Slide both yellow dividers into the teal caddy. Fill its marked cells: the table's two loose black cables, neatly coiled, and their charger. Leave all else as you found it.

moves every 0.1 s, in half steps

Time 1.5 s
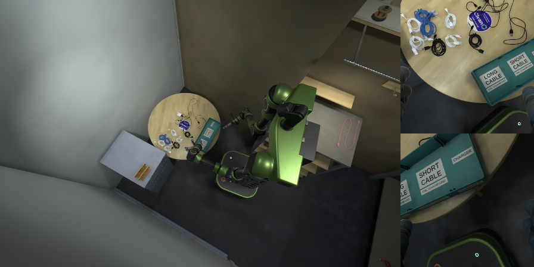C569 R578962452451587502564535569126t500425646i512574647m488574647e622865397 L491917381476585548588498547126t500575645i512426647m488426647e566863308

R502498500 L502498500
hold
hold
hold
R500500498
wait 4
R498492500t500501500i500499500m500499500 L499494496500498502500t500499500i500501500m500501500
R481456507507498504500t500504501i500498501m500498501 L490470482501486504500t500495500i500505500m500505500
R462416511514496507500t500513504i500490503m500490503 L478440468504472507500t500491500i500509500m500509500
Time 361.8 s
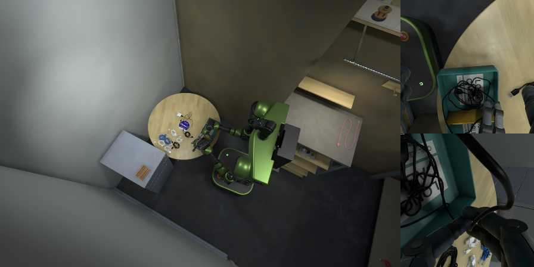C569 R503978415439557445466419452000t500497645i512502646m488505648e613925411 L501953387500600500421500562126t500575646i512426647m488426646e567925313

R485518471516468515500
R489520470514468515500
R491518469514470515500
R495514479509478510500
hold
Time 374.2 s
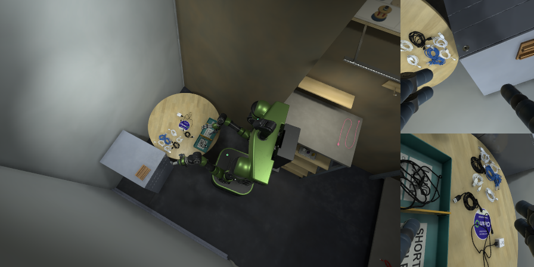C569 R523957432420557484440423522113t500434646i512564647m488564647e630923400 L455910348443577531426470439079t500549646i512452647m488452647e561925313

Rt500493500
Rt500496499i500503499m500503499
hold
R499502496503494497500
R497508486512484491500i500501500m500501500
R495514479519474485500
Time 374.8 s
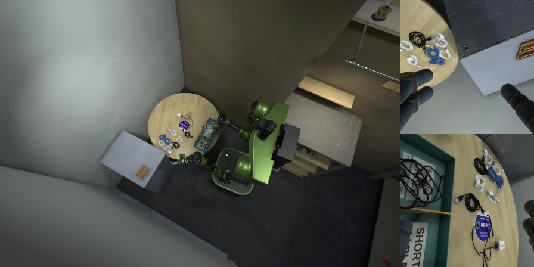C569 R522958431422560482437424517126t500425646i512574646m488574646e629923401 L455910348443577531426470439079t500549646i512452647m488452647e561925313

R496518472524470482500
R496520472526468479500
R496518472526466479500
R495520470526466479500
R493520471526466479500
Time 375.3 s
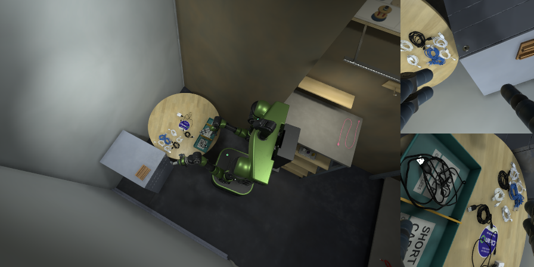C569 R522963425437574478426434487126t500425646i512574647m488574647e624924407 L455910348443577531426470439079t500549646i512452647m488452647e561925313

R493524469524468480500
R492526473521472483500
R490528476516480488500
R487532480509488494500
R487528478
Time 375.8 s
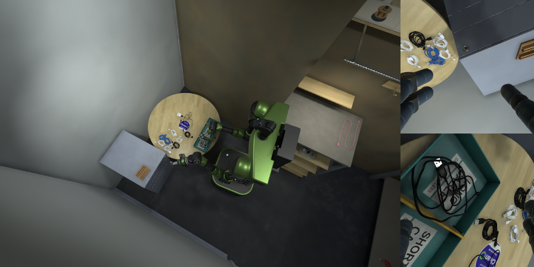C569 R519969420448583478424444467126t500425646i512574647m488574647e619925410 L455910348443577531426470439079t500549646i512452647m488452647e561925313

R487518478
R486506477
R486500477
R486500477
R486502477
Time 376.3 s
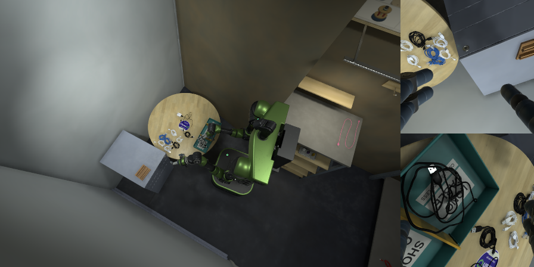C569 R517971416449583478424444466126t500423645i512574647m488574647e617925411 L455910348443577531426470439079t500549646i512452647m488452647e561925313

R486506477
R485512479t500504501
R488514482t500505502
Rt500507503
R496510491t500508504
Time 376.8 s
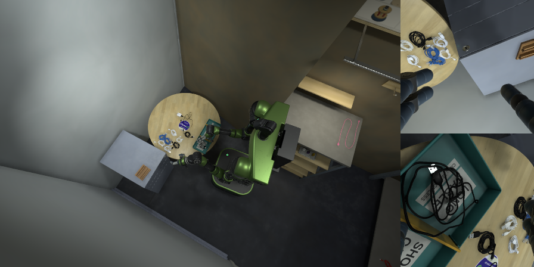C569 R514972412450584479423446465126t500422644i512574647m488574647e614925411 L455910348443577531426470439079t500549646i512452647m488452647e561925313

Rt500509504
hold
hold
Rt500505502
R500498500
R503488505499502502500t500504502
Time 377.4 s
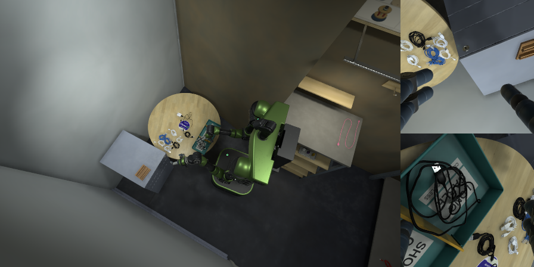C569 R514973412449583478424444466126t500426646i512574647m488574647e615925411 L455910348443577531426470439079t500549646i512452647m488452647e561925313

R507476511497502505500
R510462514496500507500t500502501
R510456514496500509500
R506464509t500497499
Rt500496498
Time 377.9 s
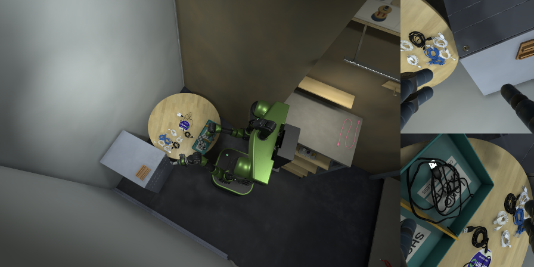C569 R515966414445580476426440468126t500428647i512574647m488574647e617925411 L455910348443577531426470439079t500549646i512452647m488452647e561925313

hold
hold
hold
R485496508500516500500
R471492515500532500500
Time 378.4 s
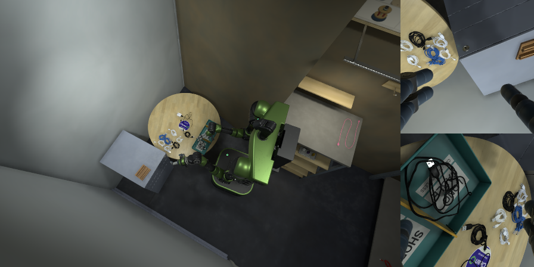C569 R514965415444580478425440471126t500425645i512574647m488574647e617925411 L455910348443577531426470439079t500549646i512452647m488452647e561925313

R456488521500546498500
R452488524500548498500
R452492524501550498500
R452496524501550498500
R455502525501550498500
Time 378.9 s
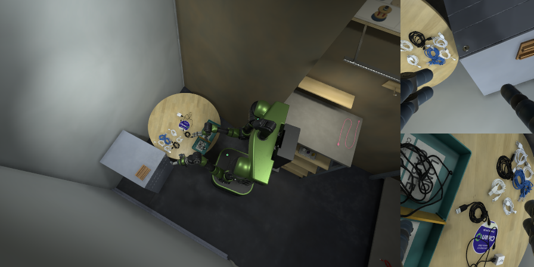C569 R504964420442581499419442499126t500425645i512574647m488574647e608925412 L455910348443577531426470439079t500549646i512452647m488452647e561925313

R455506527499548496500
R455510527499548496500
R457512527499546496500
R466520520500538498500
R477528516500528498500
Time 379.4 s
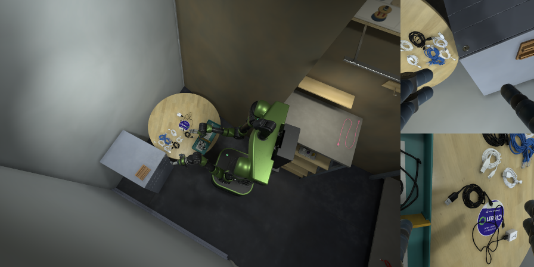C569 R496966426446583516421444524126t500425645i512574647m488574647e597924413 L455910348443577531426470439079t500549646i512452647m488452647e561925313

R487536507
R497542503
R500544500
R501542498
R504532491
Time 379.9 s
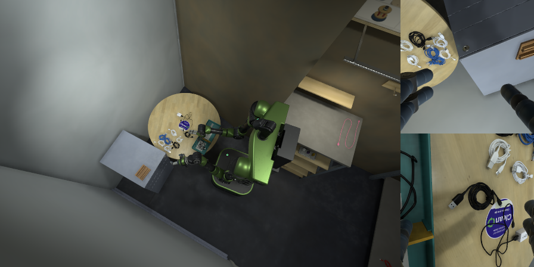C569 R494976427448583520422444529126t500425645i512574647m488574647e595924413 L455910348443577531426470439079t500549646i512452647m488452647e561925313

R504520483
R507510476
R506502472
R507500470
R506500472
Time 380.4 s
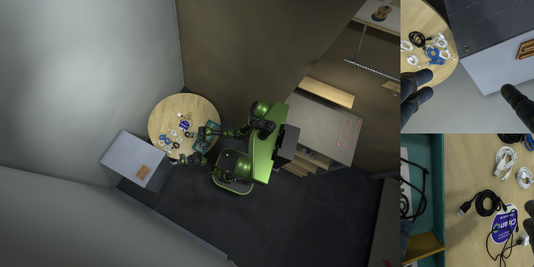C569 R495978422448583520422444529126t500425645i512574647m488574647e596924412 L455910348443577531426470439079t500549646i512452647m488452647e561925313

R506502480
R504500489
hold
hold
hold
R503500493500484500500
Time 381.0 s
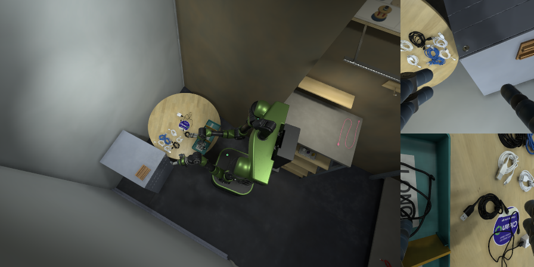C569 R495978420448583520422444529126t500425645i512574647m488574647e597924412 L455910348443577531426470439079t500549646i512452647m488452647e561925313

R505500488501470498500
R508500482501458496500
R508500480501454496500
R508500480501452496500
R508502480501452496500
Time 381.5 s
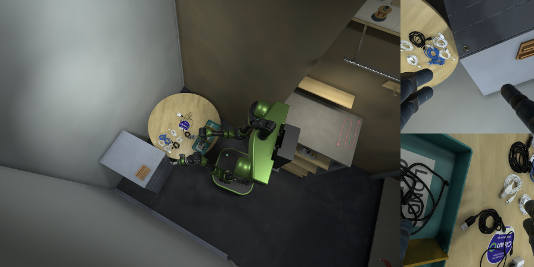C569 R496978416446584507417446509126t500425645i512574647m488574647e598924412 L455910348443577531426470439079t500549646i512452647m488452647e561925313

R508502480501452496500
R508502480501454496500
R508500480501454496500
R508500480501452496500
R508500480501452496500
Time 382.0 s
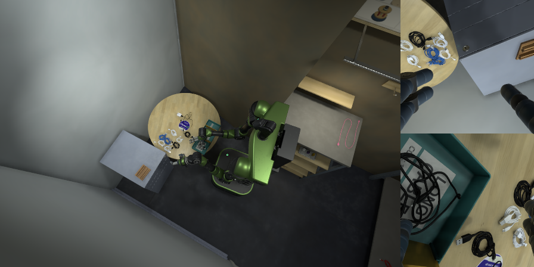C569 R498979412450586490417449480126t500425645i512574647m488574647e597924412 L455910348443577531426470439079t500549646i512452647m488452647e561925313

R505502478501452496500
R506502480501454496500
R506502480501454496500
R508500480501454496500
R509500479501454496500
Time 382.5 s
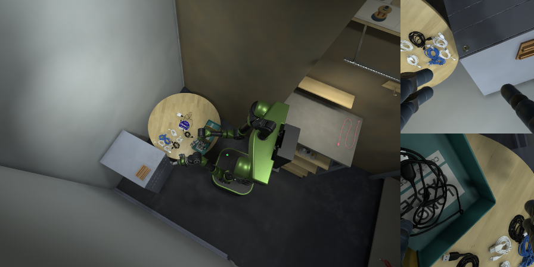C569 R499979407460588473428452450126t500425645i512574647m488574647e595924412 L455910348443577531426470439079t500549646i512452647m488452647e561925313

R514500480501466496500
R519500483
R523500486
R525498486
R525498486
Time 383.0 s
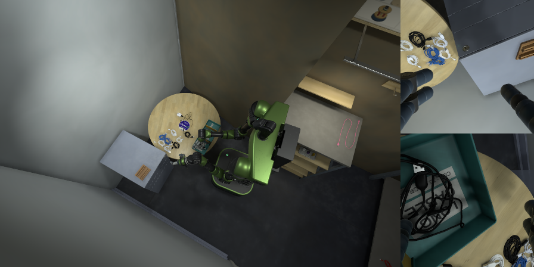C569 R503980403466588468436453439126t500425645i512574647m488574647e597924411 L455910348443577531426470439079t500549646i512452647m488452647e561925313

R525498486
R526500488
R526500488
R520500491
hold
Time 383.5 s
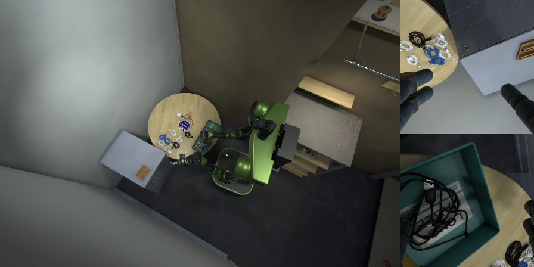C569 R507980401466588468436453439126t500425645i512574647m488574647e602925411 L455910348443577531426470439079t500549646i512452647m488452647e561925313

R504498499
hold
hold
hold
R492500502
R484500504
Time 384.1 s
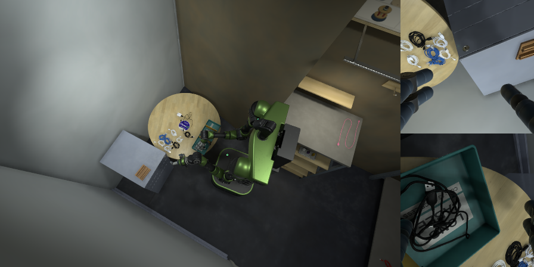C569 R508980400466588468436453439126t500425645i512574647m488574647e602925411 L455910348443577531426470439079t500549646i512452647m488452647e561925313

R477502506
R473500506
R473502508
R473500508
R475500508500502502500
